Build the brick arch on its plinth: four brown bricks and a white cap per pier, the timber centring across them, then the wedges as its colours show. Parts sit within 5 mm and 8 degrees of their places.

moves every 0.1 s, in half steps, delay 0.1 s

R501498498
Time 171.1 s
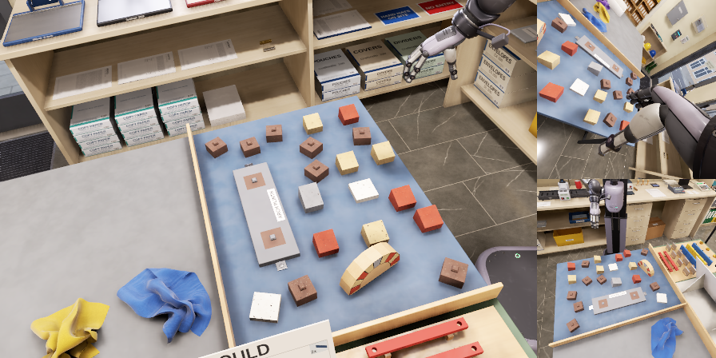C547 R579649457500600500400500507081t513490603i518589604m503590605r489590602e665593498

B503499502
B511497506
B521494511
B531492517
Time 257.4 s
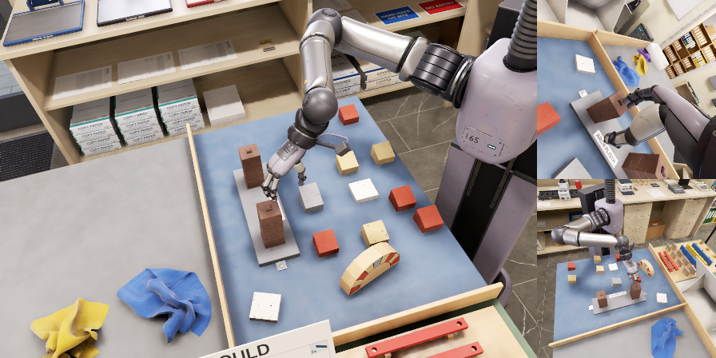C547 R496678406500600500419500441060t513503605i520576606m505575605r491534555e525637497

R556508530500414500500
R556510530502414501500
R556510530502412501500
R553512530500412500500
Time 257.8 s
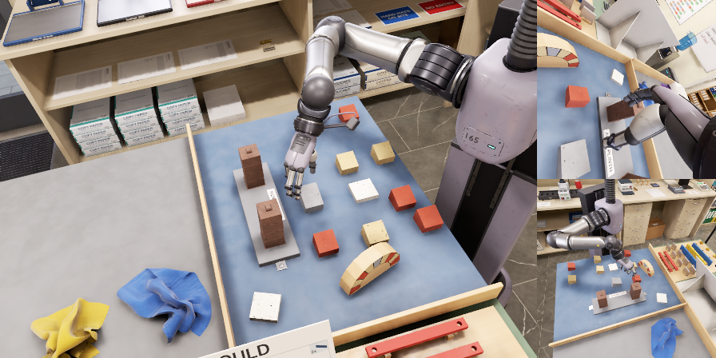C547 R506680412500600500458500409071t512497605i520581606m505581605r491534555e530647506

R553512530500412500500
R553514530500412500500
R554514529500412500500
R554516529501412498500
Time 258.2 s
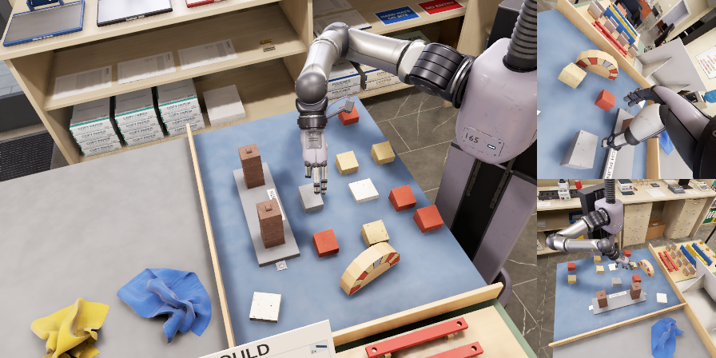C547 R516683418500600500515500401071t512497605i520581606m505581605r491534555e533652509

R553516527501414498500
R551518529500414500500
R551520529500412500500
R551522529500412500500
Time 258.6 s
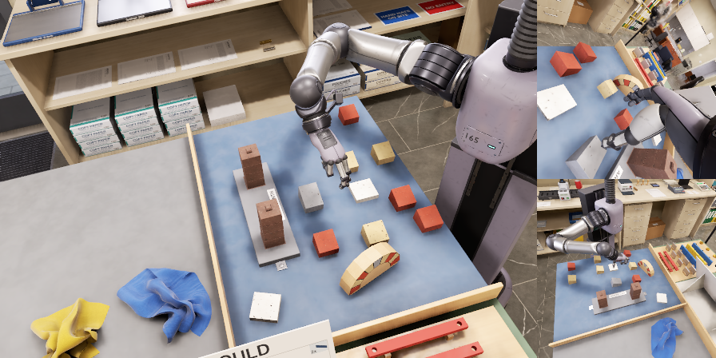C547 R524686422500600500557500418071t512497605i520581606m505581605r491534555e532651508

R551524529500412500500
R551526526500414500500
R548528526501414498500
R547532525501414498500
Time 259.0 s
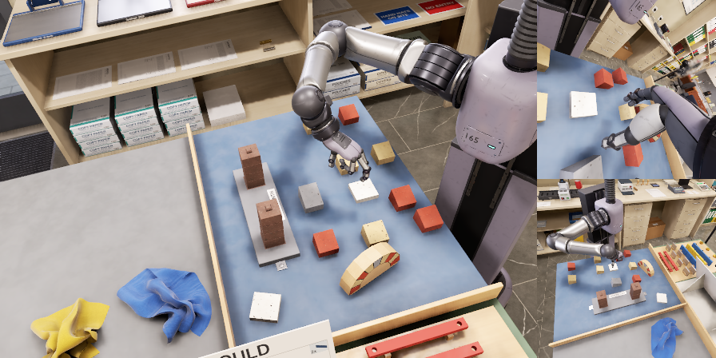C547 R533691428500600500593500462071t512497605i520581606m505581605r491534555e529646505

R545534524500414500500
R539536522500420500500
R534538518500428500500e476482460
R525540513500448500500e483488470
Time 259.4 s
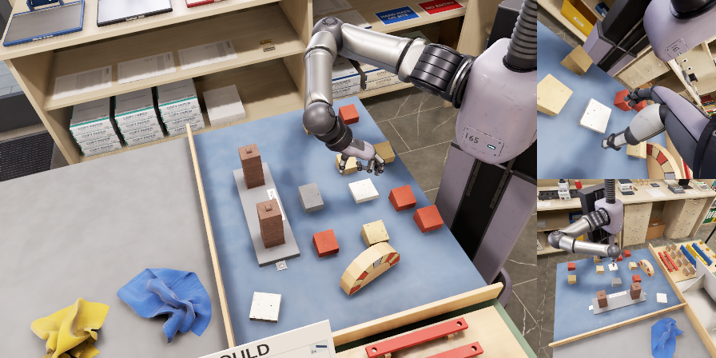C547 R539696432500600500600500505071t512497605i520581606m505581605r491534555e525641498

R519538508500468500500e488496477
R511530506500484500500
R506518502
R503510500
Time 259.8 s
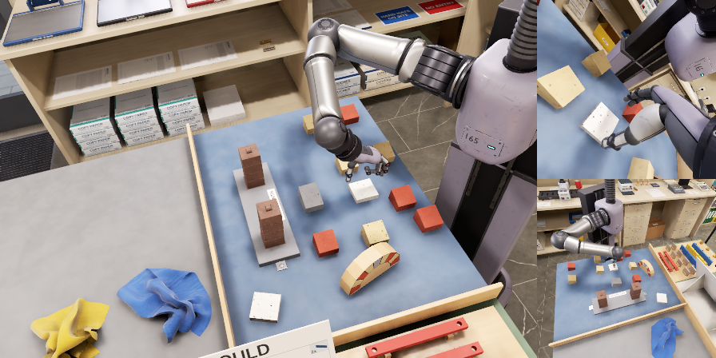C547 R542702433500600500597500524071t512497605i520581606m505581605r491534555e523641495

hold
R501500498
hold
hold
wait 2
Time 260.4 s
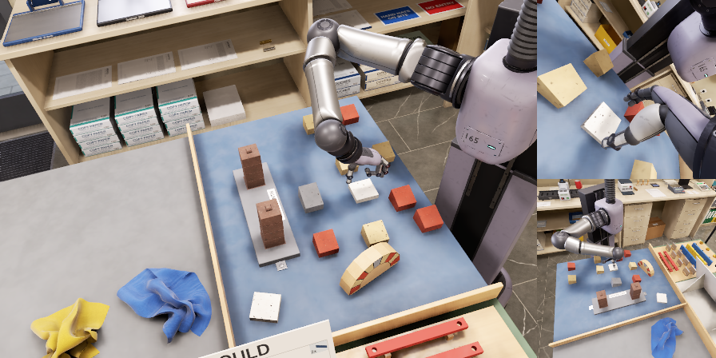C547 R542703433500600500597500524071t512497605i520581606m505581605r491534555e523641495

R501500498
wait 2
R500526497
R500550497502500501500
R500562497
R500558500t500504500i500497500m500496500
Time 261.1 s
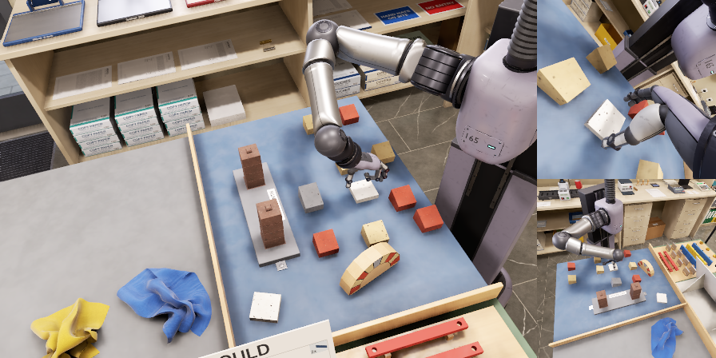C547 R542710433500600501597500524071t512497605i520581606m505581605r491534555e521641493

R500542500t500512500i500489500m500488500
R502526501m500488500
R503512500t500511500i500490500m500488500
R501506498t500503500i500501500m500499499
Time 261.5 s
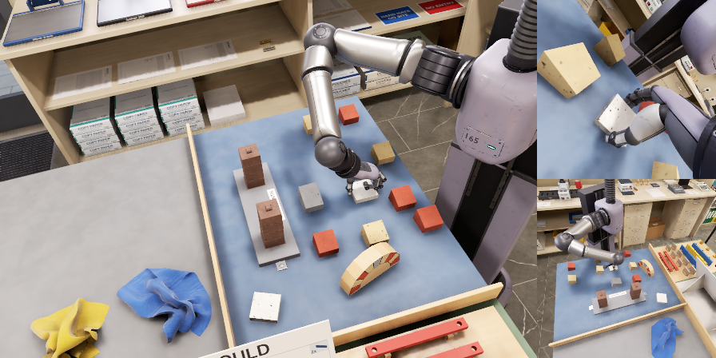C547 R542715433500600501597500524056t513503604i520572606m505572606r491534555e521641491

Rt501513500i500498500m500497499r500500498
Rt501522499i500494500m500493499
Rt501522498i499491500m500490499r500500497
Rt501522497i499489499m500488498
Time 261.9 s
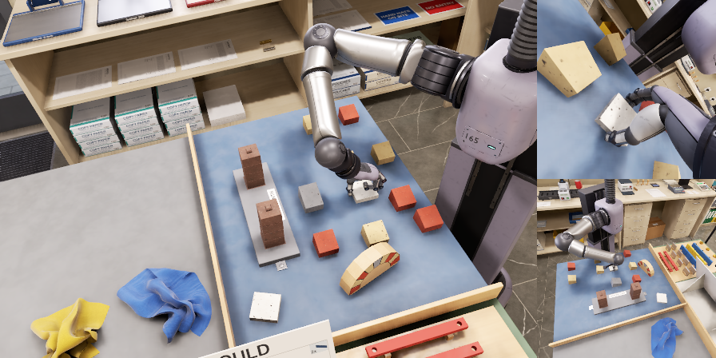C547 R542716433500600501597500524055t513506605i520574606m505573605r491534553e520641491

Rm500487498r500500498
Rr500500498
Rr500500498
hold
Rr500501498
hold
R501490498
R500470500r500501498
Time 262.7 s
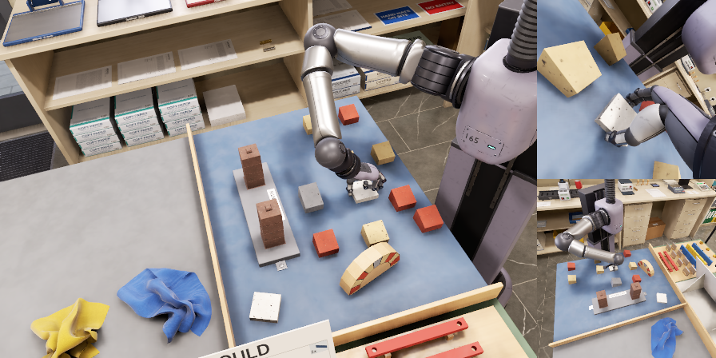C547 R542716433500600501597500524055t513506604i520573605m505573605r491535549e520641491

R489442501500508500500
R468416505500520500500
R444404509500536500500
R425404513500552500500
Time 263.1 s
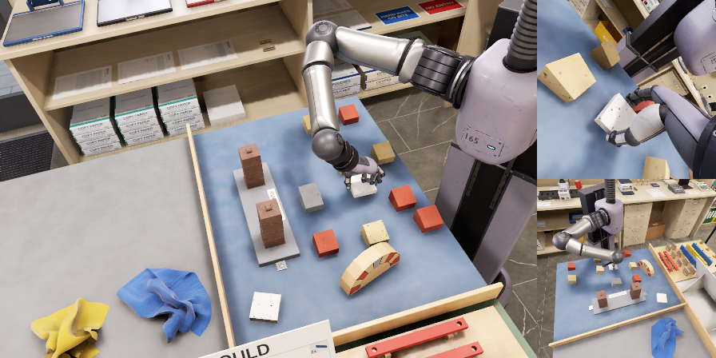C547 R537704434499600500599500514055t513505604i520573605m505573605r491536547e524642497

R412414516500562500500
R406422517500568500500
R402428518500570500500
R400434519500570500500
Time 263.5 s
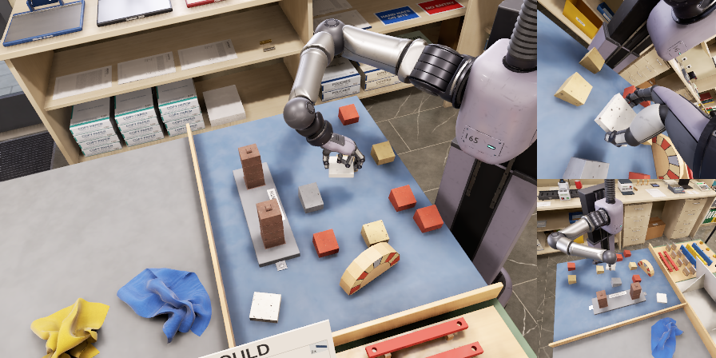C547 R521690437500600500597500476055t513505604i520573605m505573605r491536547e529647505

R397438519502570501500
R395442518502570501500
R392446518502570501500
R390450518500570500500
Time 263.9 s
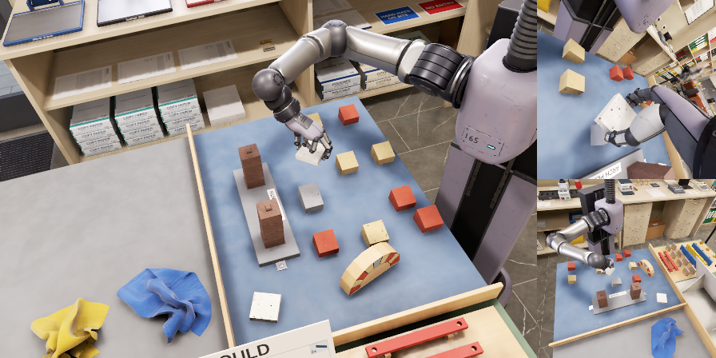C547 R503680440500600501579500439055t513505604i520573605m505573605r491536547e530647506

R388456520499570502500
R387462519500570503500
R390472518500566503500
R395486518502560501500
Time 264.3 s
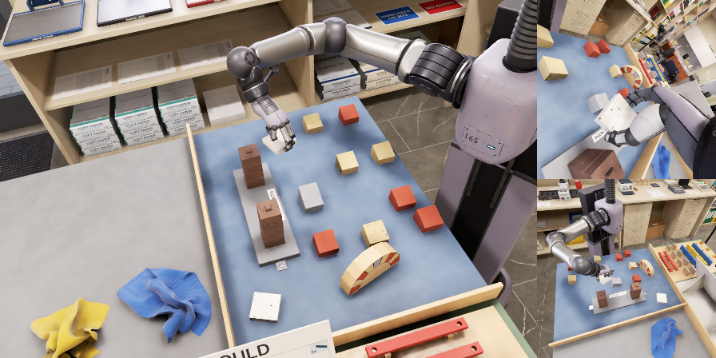C547 R486674443500600500552500414055t513505604i520573605m505573605r491536547e528644504

R413504514502548501500
R438520509502532501500
R463526504500516503500
R483522502
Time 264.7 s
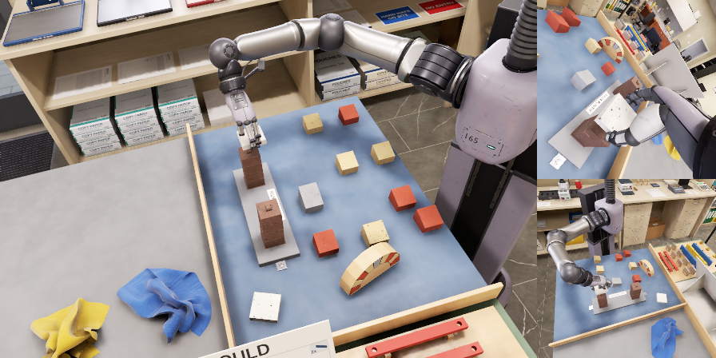C547 R471675446501600501527500404055t513505604i520573605m505573605r491536547e526641501

R494514501
hold
hold
hold
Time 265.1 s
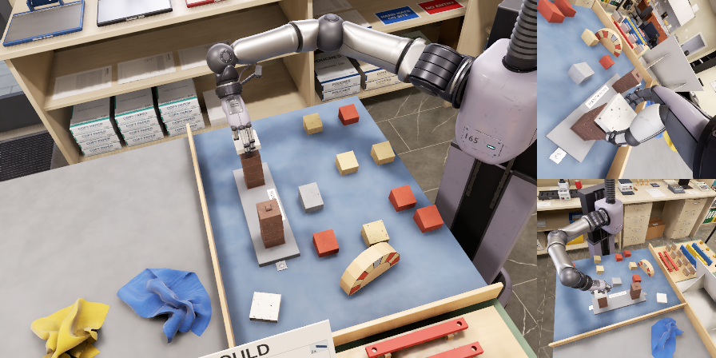C547 R470677446500600500526501403055t513505604i520573605m505573605r491536547e526641501

hold
R504510498
R506522499
R506528499
R504526501
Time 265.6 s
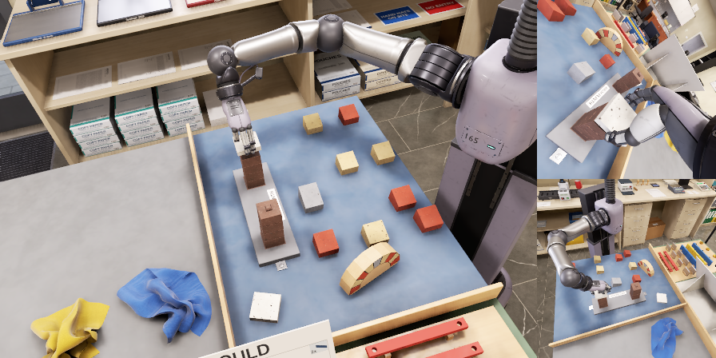C547 R470680446500600501526501403055t513505604i520573605m505573605r491536547e527642501

R503520500
R503514500
R503510500
hold
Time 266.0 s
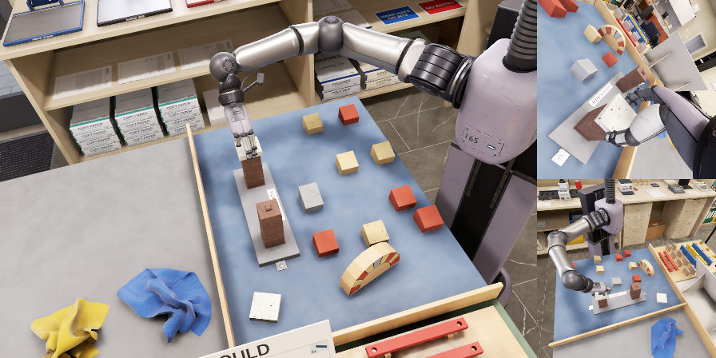C547 R470684446500600500526501403055t513506604i520573605m505573605r491536547e527643502

hold
Rt500517499i500493500m499491499
R501500498t500506500i500498500m500497500
R501498498t500499500i500501500m500501500
R500494500t500498500i500502500m500502500
R501476498t500497500i500503500m500503500
R502454494t500496500i500504500m500504500
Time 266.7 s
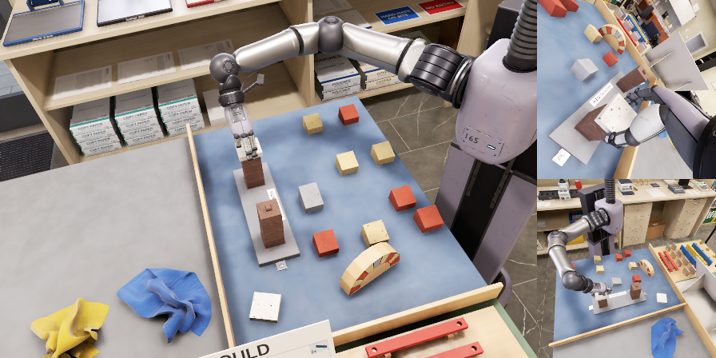C547 R470683446500600500526501403060t513503604i520576605m505575605r491536547e527642501

R506432474500504500500t500494500i500506500m500507500r500499504
R508422449500512500500m500505500
R508434427500534500500r500499505
R510456415500556500500r500499505
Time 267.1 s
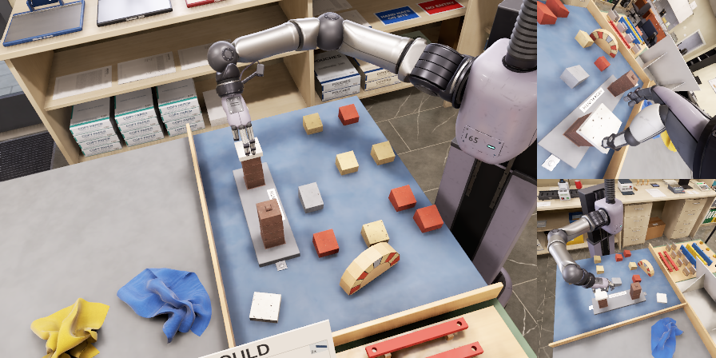C547 R471671439500600501519501402072t513497604i520581605m505581605r491535551e526638499

R510478412499572502500
R510488412499578502500t500501500e502504504
R510496412499580502500r500500501
R510500412497582500500
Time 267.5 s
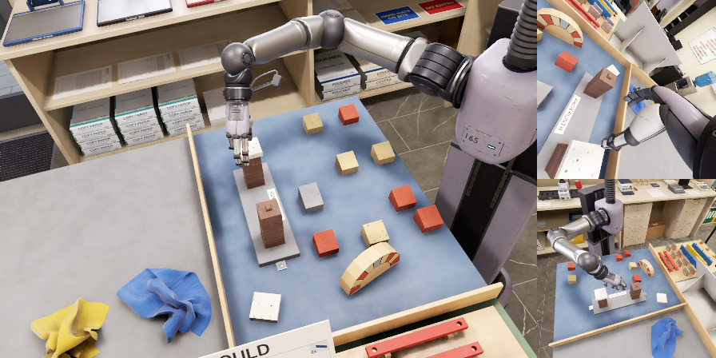C547 R472669425500600502475502403071t513498604i520581605m505581605r492534555e526638499

R510502412497582500500
R511506414497582500500
R510508415497582500500
R510510415499582502500
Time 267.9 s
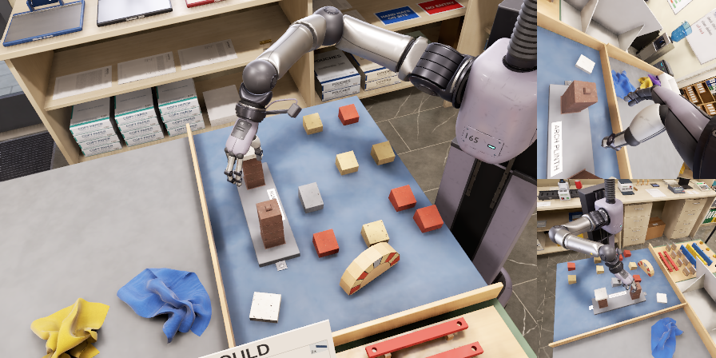C547 R473670410500600501433501426071t513498604i520581605m505581605r492534555e524631493

R510514415499582502500
R510516415499582502500
R510518415496582502500e489450377
R509520417497582503500e493464366
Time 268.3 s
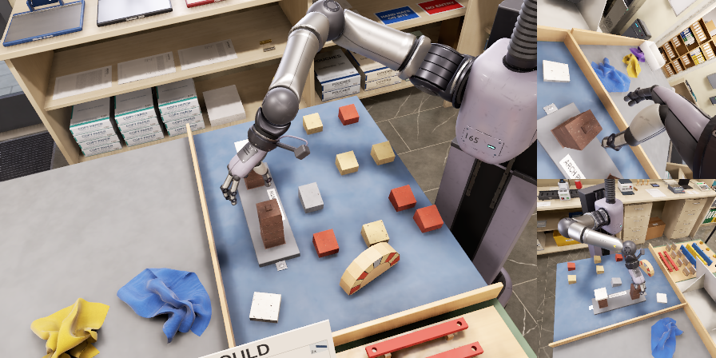C547 R475673394500600501404501471071t513498604i520581605m505581605r492534555e521619475

R509524417499582502500
R510528412499576502500
R513540399499556502500
R515552386499534502500
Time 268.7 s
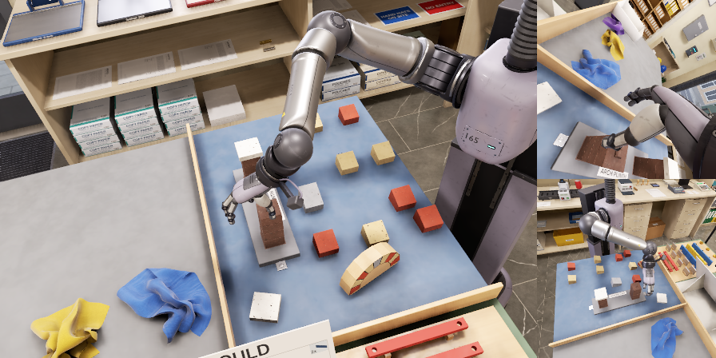C547 R476678381500600501400500509071t513498604i520581605m505581605r492534555e522617450

R516568379499516502500
R516580382
R514588400e525582394
R511588424
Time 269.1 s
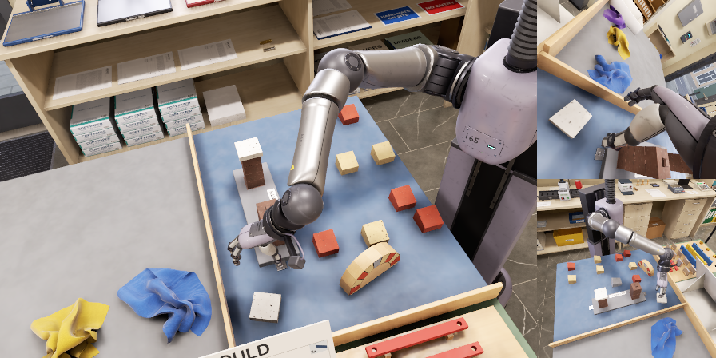C547 R478691361500600501401500516071t513498604i520581605m505581605r492534555e526627427

R506576451
R504558473
R503536490
R503520497
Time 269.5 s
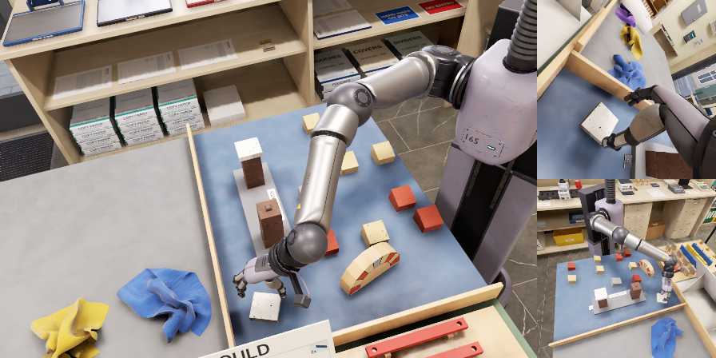C547 R478702354500600501401500516071t513498604i520581605m505581605r492534555e529637419

hold
hold
hold
hold
R503498500
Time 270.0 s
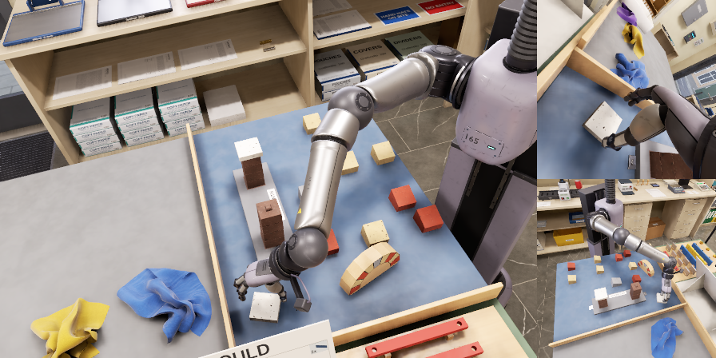C547 R478703354500600501401500516071t513498604i520581605m505581605r492534555e529637419

R502512501
R500536503498500499500
R500554503
R502558501
R504548501t500509500i500491500m500491500
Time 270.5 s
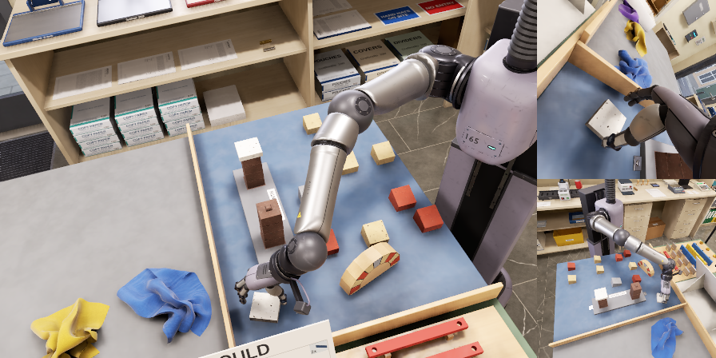C547 R478710355501600500401501516071t513498604i520581605m505581605r492534555e529642418

R503532500t500513500i500487500m500488500
R502518501t500512500i500488500m500488500
Rt500501500i500499500m500498500
Rt501509500i500497500m500498500
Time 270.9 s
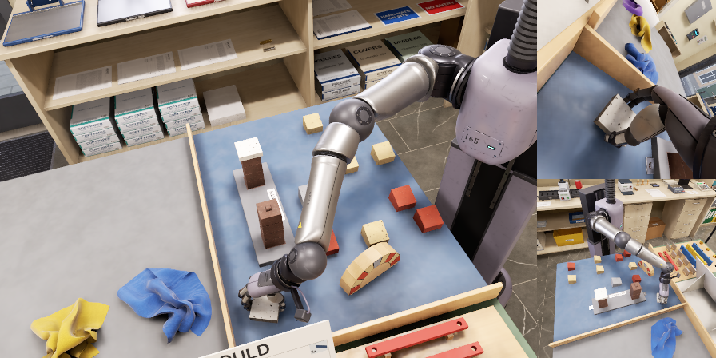C547 R478715355500600500401500516057t513504604i520573605m505573605r492534555e529644417

Rt501518499i499493500m500494499r500500498
Rt501524498i499489500m500490499
Rr500500497
Rt501524497i499488499m500488498
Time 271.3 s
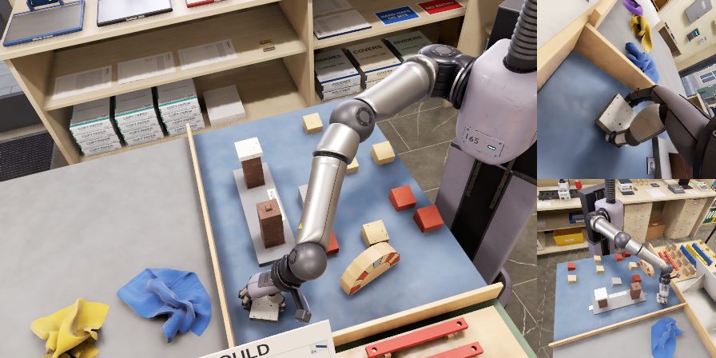C547 R478715355500600500401500516055t513506604i520573605m505573605r492534552e529644417

Rr500500498
Rr500500498
hold
Rt502524497r500500498
hold
R502498501r500501498
R502480501
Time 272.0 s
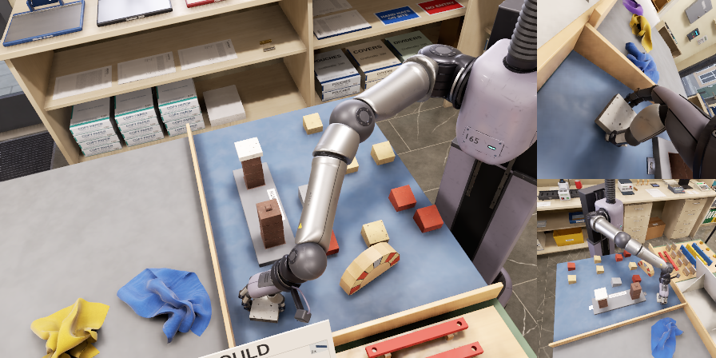C547 R478715355500600500401500515055t513506605i520573605m506573605r492534549e529644417

R503456503500498500500e490474515
R504414508499494502500e483444530
R505382517499488502500r500501499e480422550
R506360533500480500500e477404572
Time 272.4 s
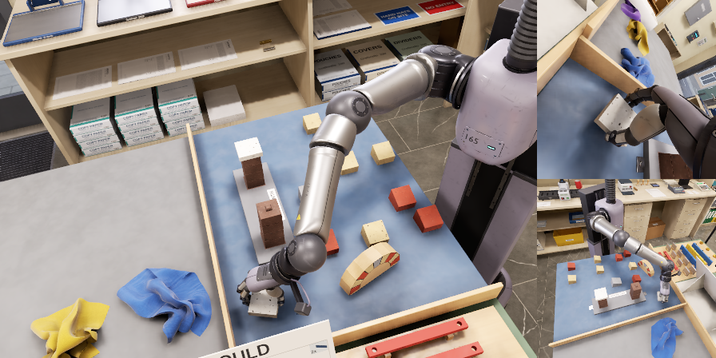C547 R478701356500600499401500511055t513506605i520573605m506573605r491535548e527636421

R508358550500474500500e477402592
R509366574500472500500e478406616
R510382596500470500500e479420633
R513408617500470500500e483440654
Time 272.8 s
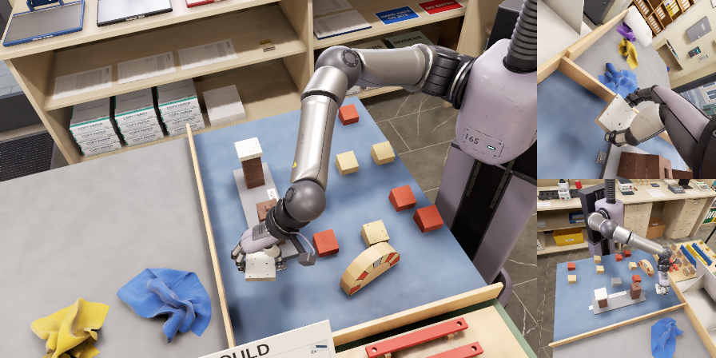C547 R479682367500600499400500497055t513506605i520573605m506573605r491536547e523620440

R516436632501470498500e487466665
R517468635501472498500
R516490626501474498500
R513508598501482498500
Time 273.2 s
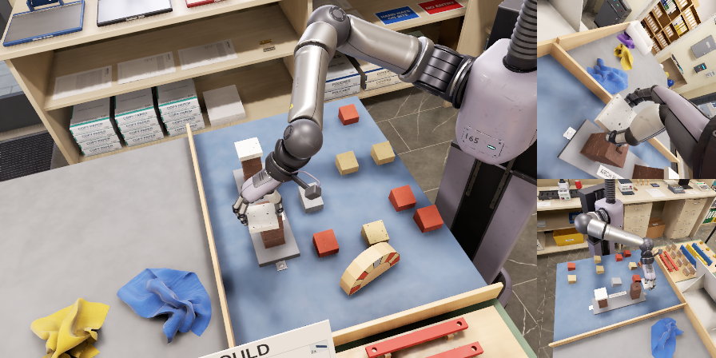C547 R481674389500600499402500480055t513506605i520573605m506573605r491536547e522616467

R512518567500490500500
R508518535
R506514515
R502508504
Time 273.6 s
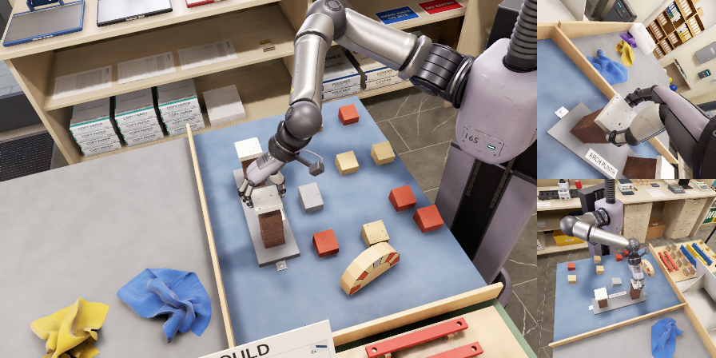C547 R482677398500600499403500475055t513506605i520573605m506573605r491536547e522620477

hold
hold
hold
hold
R503512500501498498500
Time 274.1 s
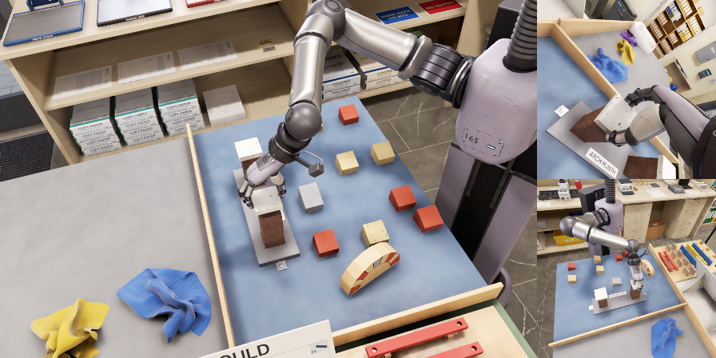C547 R482677398500600499403500475055t513506605i520573605m506573605r491536547e522620477

R503526500
R503532500
R503528500
R503518500
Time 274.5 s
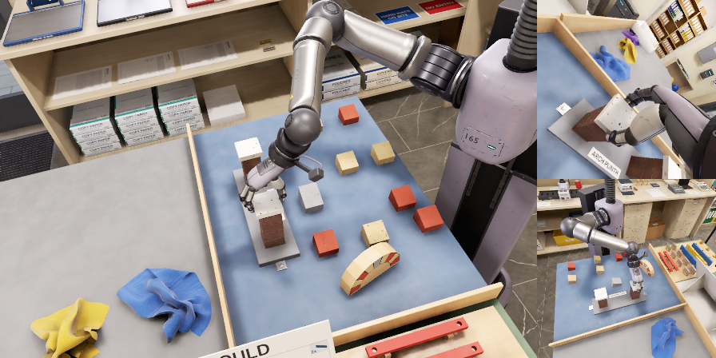C547 R482682398501600500403501475055t513506605i520573605m506573605r491536547e521621477

R503510500
R500506500
hold
hold
Rt500512499i500494500m500494499
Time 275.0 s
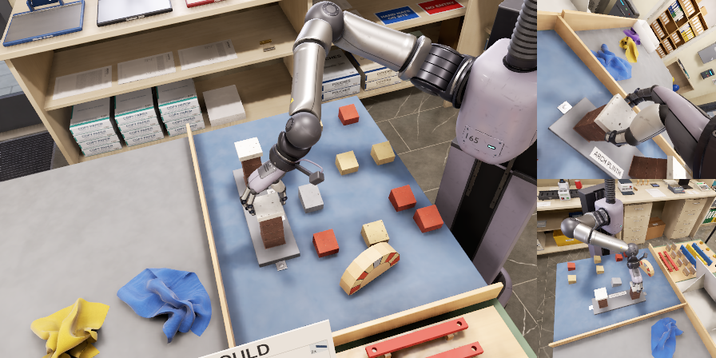C547 R482683398501600500403501475056t513504604i520573605m506573605r491536547e521621477

Rt499500500i500499500m500499500
R501498498t500499500i500502500m500502500
R503492500t500498500i500503500m500503500
R503478500t500497500i500504500m500504500
R503458500t500494500i500507500m500507500r500499502e503494505
R501436498t500495500r500499504e506488508
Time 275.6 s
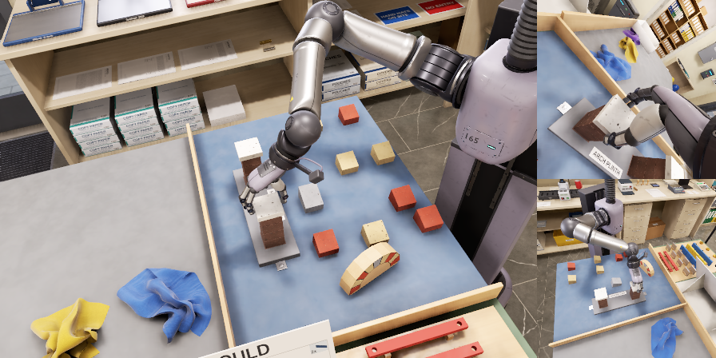C547 R482679398501600500403501475068t513499604i520580605m506579605r492535548e521620477

R501422498r500498505e509484505
R501428498r500499505
R504442498r500500504
R503462500r500500503
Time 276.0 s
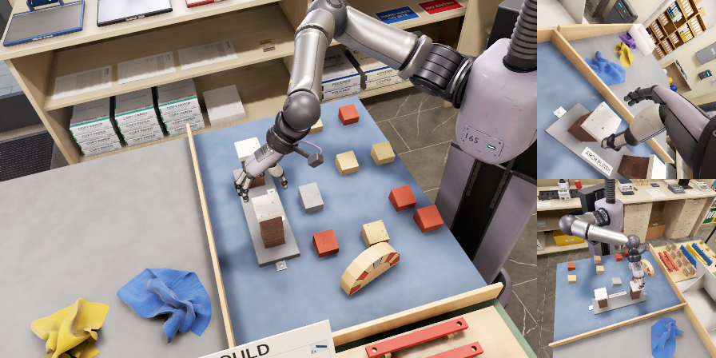C547 R482669398501600500403501475072t513497604i520581605m506581605r492534554e523618478

R503478500t500501500
hold
hold
hold
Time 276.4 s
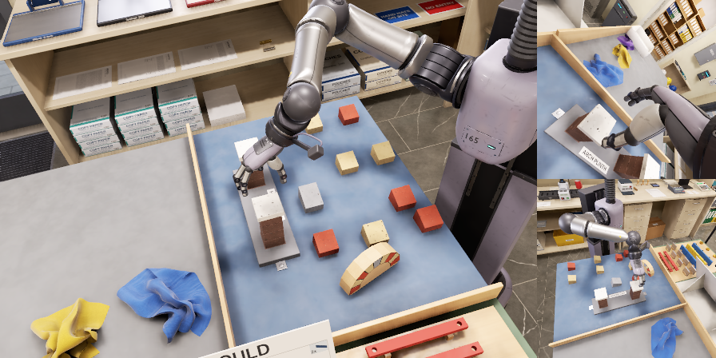C547 R482666398501600500403501475071t513498604i520581605m506581605r492534555e523617478

hold
B497498495
B489493482
B478487465
B468483450
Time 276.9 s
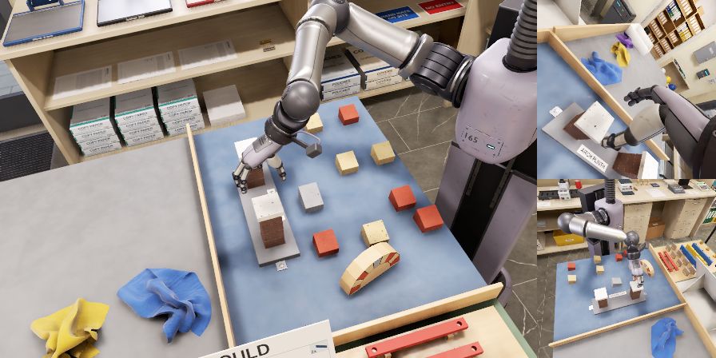C547 R481667406501600500402501478071t513498604i520581605m506581605r492534555e527617489

R505494509 B463480442
B463480442
B469483451
B479488465
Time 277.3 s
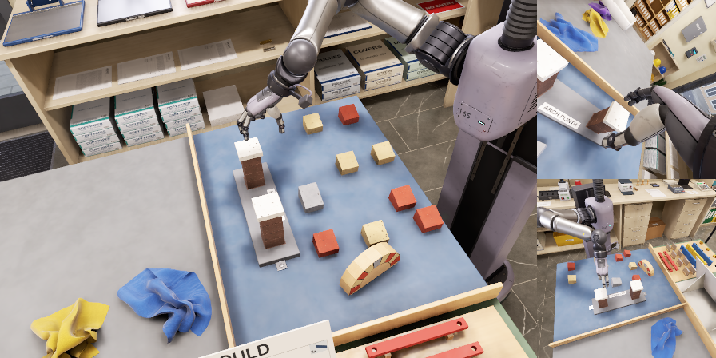C547 R483666450501600499400501495071t513498604i520581605m506581605r492534555e541617521

B490495483
R496502492503500500500
R496502492
hold
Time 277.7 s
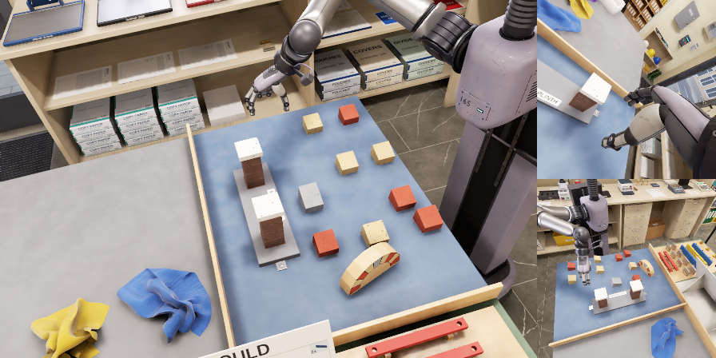C547 R485666459501600500400501500071t513498604i520581605m506581605r492534555e544617526

hold
hold
hold
hold
